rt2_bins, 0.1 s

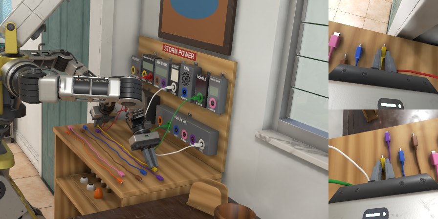R 475 -277 20, 5 -64 -76, -100 -8 0, 12. L 481 256 16, 0 64 -77, 100 -1 -1, 12. Base. Camera -330 -1586 665, 52 81 -27, 85 -52 7

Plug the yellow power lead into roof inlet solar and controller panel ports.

0 127 129 134 128 128 128 255 127 128 133 128 128 128 255 128 128 128
